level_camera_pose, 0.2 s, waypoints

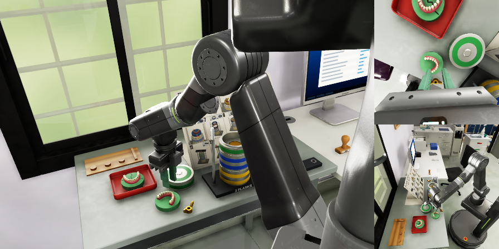R -95 600 743, 0 100 0, 57 0 82, 26. Camera 684, -3 48 88, 100 7 0
R476650436500600500557500582026

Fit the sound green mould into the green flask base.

R476653436500600500555500583026
